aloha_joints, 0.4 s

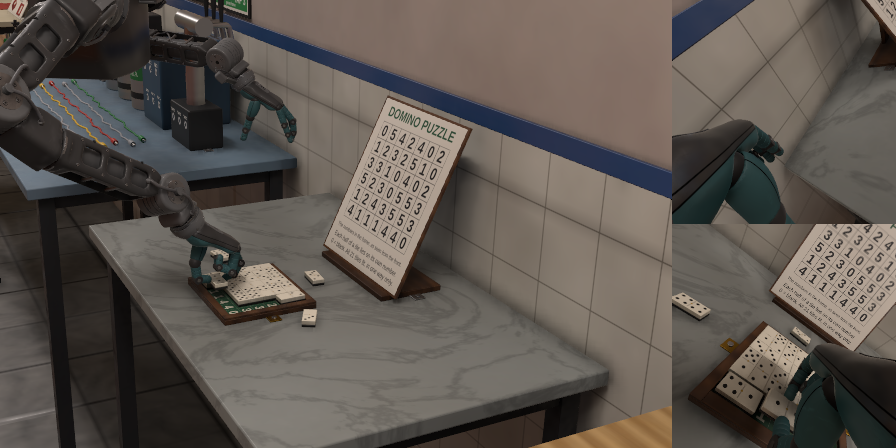R joints -41 70 -15 126 15 -26 33, 280 -290 32, -1 -1 -100, 86 51 -1, 11, tips 17 28 107, 17 64 109, 6 45 63, -11 43 56. L joints -58 42 24 144 26 -53 27, 295 352 155, 0 0 -100, -100 0 0, 96, tips 15 12 123, 21 -106 124, 4 -106 125, -13 -107 122. Torso joints 426. Camera 586 -1941 755, -5 94 -34, 100 6 2
[-1.009, 0.726, 0.417, 2.510, 0.458, -0.925, 0.463, 1.00, 0.015, 0.012, 0.123, 0.021, -0.106, 0.124, 0.004, -0.106, 0.125, -0.013, -0.107, 0.122, -0.712, 1.217, -0.262, 2.193, 0.254, -0.448, 0.573, 0.11, 0.017, 0.028, 0.107, 0.017, 0.064, 0.109, 0.006, 0.045, 0.063, -0.011, 0.043, 0.056, 0.426]

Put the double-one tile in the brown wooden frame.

[-1.009, 0.726, 0.418, 2.510, 0.459, -0.925, 0.463, 1.00, 0.015, 0.012, 0.123, 0.021, -0.106, 0.124, 0.004, -0.106, 0.125, -0.013, -0.107, 0.122, -0.661, 1.171, -0.312, 2.159, 0.240, -0.457, 0.540, 0.00, 0.017, 0.033, 0.104, 0.019, 0.056, 0.106, 0.006, 0.045, 0.063, -0.011, 0.043, 0.055, 0.426]
